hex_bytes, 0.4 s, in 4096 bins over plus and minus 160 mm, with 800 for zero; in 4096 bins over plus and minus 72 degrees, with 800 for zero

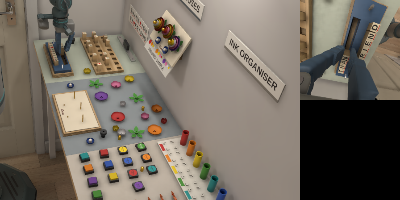R -293 979 1545, -1 100 -1, -93 -2 -37, 17. Base. Camera 1886, 8 62 78, 99 -13 0

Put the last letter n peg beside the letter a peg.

7E68008717FD803800B3D800800800
